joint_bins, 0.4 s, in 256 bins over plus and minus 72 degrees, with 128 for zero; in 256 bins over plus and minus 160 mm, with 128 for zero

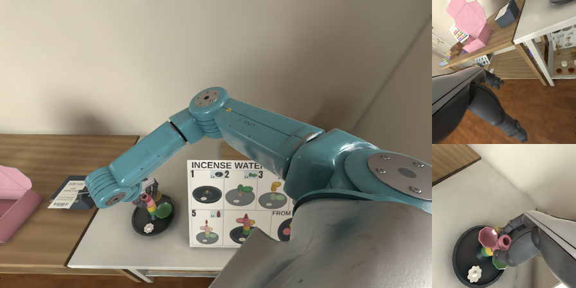R joints 91 15 -110 94 64 -92 142, 480 -98 112, -6 11 -99, 53 -84 -12, 22, tips 15 30 124, 24 67 125, 6 68 125. L joints -38 33 11 143 19 -66 22, 265 312 65, -6 0 -100, -100 0 6, 96, tips 15 12 123, 21 -106 124, 4 -106 125. Torso joints 337. Base. Head -45 42. Camera 117 -60 620, 52 -53 -67, -71 -70 0

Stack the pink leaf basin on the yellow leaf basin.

127 128 128 127 127 129 128 18 128 128 128 128 128 128 128 128 128 128 128 128 128 128 128 128 255 128 128 128 128 128 128 128 128 128 128 128 128 128 128 128
